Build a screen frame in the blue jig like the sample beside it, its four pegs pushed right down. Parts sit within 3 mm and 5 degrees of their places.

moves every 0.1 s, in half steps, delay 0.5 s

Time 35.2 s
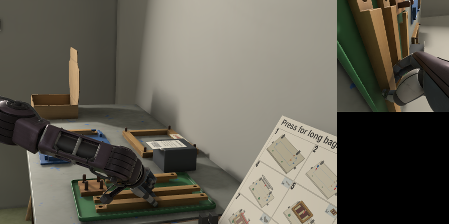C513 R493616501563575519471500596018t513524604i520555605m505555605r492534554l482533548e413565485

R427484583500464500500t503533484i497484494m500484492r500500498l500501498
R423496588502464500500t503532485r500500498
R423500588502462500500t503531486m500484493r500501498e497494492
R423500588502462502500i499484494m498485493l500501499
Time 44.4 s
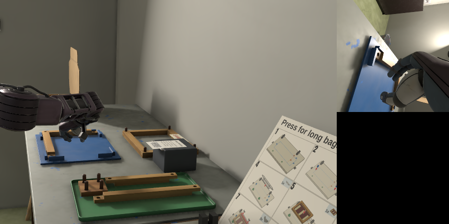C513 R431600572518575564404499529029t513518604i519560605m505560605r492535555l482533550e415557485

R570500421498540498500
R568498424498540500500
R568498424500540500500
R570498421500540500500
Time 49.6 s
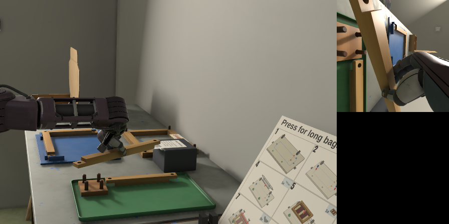C513 R467594530543575550424499565018t513524604i519555605m504554605r492535548l482535543e407554470

R478498516500484500500e510480511
R489498508e505488505
Re500502502
hold
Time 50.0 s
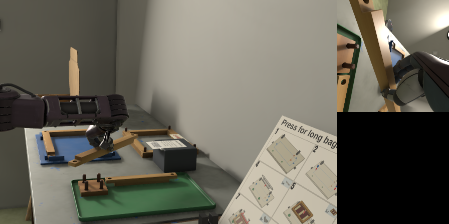C513 R457594537528575560410500543018t513524604i519555605m504554605r491536547l482535543e408554473

hold
hold
hold
B501498506
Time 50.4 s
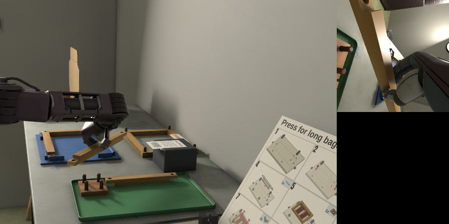C513 R453594540523575562406500534018t513524604i519555605m504554605r491536547l482535543e410551475

B501496518
B502493531
B504490543
B505487554
B506485564
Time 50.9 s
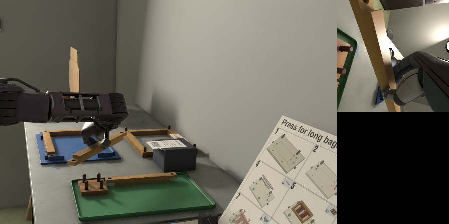C513 R453594540522575562406500534018t513524604i519555605m504554605r491536547l482535543e410552475

B506484571
B507483576
B507483579
B508482579
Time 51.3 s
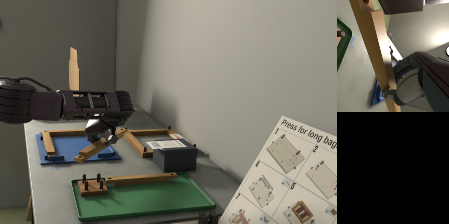C513 R455594550518575564404500527018t513524604i519555605m504554605r491536547l482535543e417552481

Rt501530487 B508482577
B507483575
B506485568
B505487560
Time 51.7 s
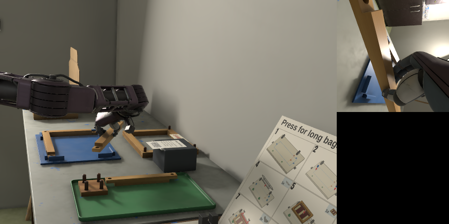C513 R456594576504575566400500507018t513524604i519555605m504554605r491536547l482535543e432552501

B504489550
B504491540
B503493527
B501496514
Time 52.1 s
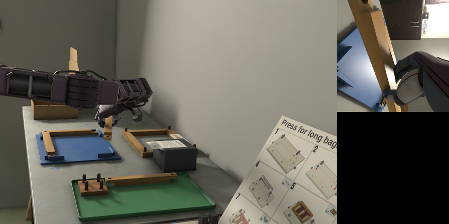C513 R451594604489575565401500484018t512524604i519554605m504555605r491536547l482535543e444552526

hold
hold
hold
Rt504529487
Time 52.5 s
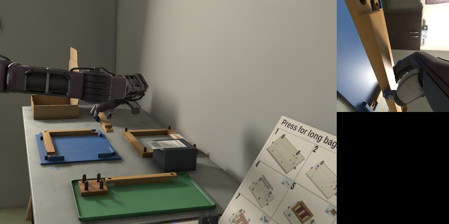C513 R443594623480575563405500469018t511524604i519554605m504555605r491536547l482535543e449552544

hold
hold
R498502498
R496516501
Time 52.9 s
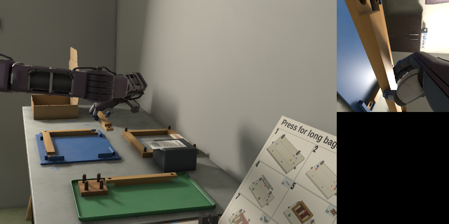C513 R442594625478575562406500467018t511524604i519554605m504555605r491536547l482535543e450552547

R496536501
R494556501500498500500
R496566501
R496558501
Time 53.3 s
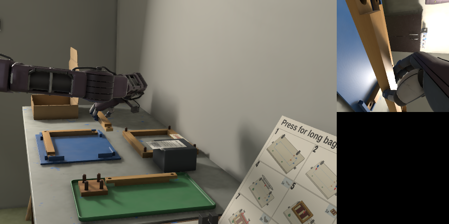C513 R442594625478575562406500467018t511524604i519554605m504554605r491536547l482535543e450552547

R498542498
R498522498t504527489i499486496m501486494
Rt503521493i499489497m501489496
hold
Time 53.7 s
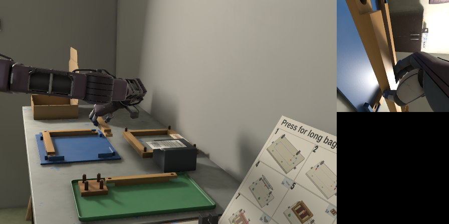C513 R441601625478575562406500467018t511524604i519554605m504554605r491536547l482535543e449554548

Rt502520493m499489496
Ri499490497m499490496
R498498498500500502500t502519494i499491497m499491496
R496500501501502506500t502520493i499490496m499490495
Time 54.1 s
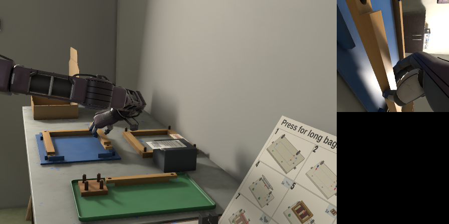C513 R441610625477575562406500466018t512524604i519554605m505554605r491536547l482535543e448558550

R494502501502502510500t503521492i498489496m499489495
R492502501502502510500t503522492
R494500501501502508500t503525490i498488496m499488495
R496502501t503526490i499487496m499487495
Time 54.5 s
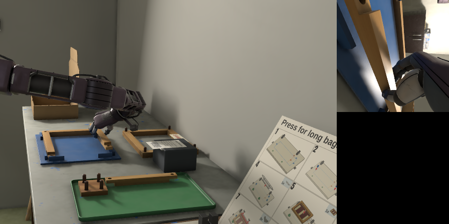C513 R441610626477575562406500466019t512523604i519554605m506555605r491536547l482535543e448558550

R498506498503500504500
R500512498506500509500m500487494
R497512496505498515500e497502521
R499510492500498514500e498476525
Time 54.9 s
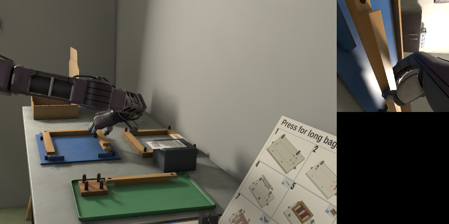C513 R440610626474573563406494467019t512523604i519554605m505554605r491536547l482535543e448559550

R505504493497500507500t503525491i498488496m499488495e500468524
R505508495492502499500t503526490e499484518
R504510497491502497500t504529488i498486495m499486494e498494512
R504510501t505531486i499485494m499485493
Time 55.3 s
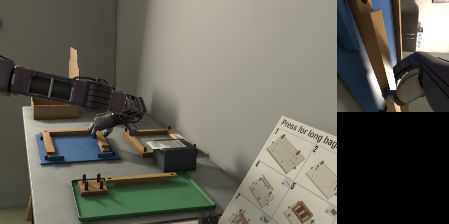C513 R440612626471571565406491468018t512523604i519554605m505554605r491536547l482535543e448561551

R507512503496500490500t506532485i499484494m499484492
R504518501498500478500
R498518500500500476500t506532484i499482493m499482491
R492510503501500484500t507528488i499484494m499482492e503504483
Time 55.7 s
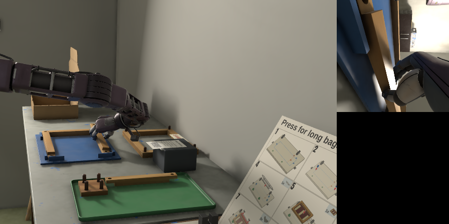C513 R441613625467570564407485468018t512523604i518554605m505554605r491536547l482535543e447557555

R493512505t507532485i498482493m500481491
Rt507534484
hold
Ri500483494
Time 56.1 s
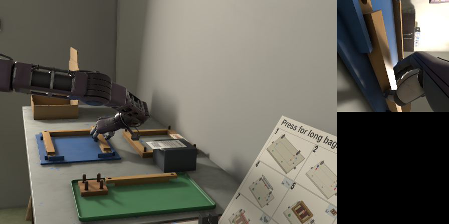C513 R442615625471573562406490468018t510525603i519555605m505556605r491536547l482535543e448555556

hold
R497508505
R497502505498500502500
R498494502499500506500
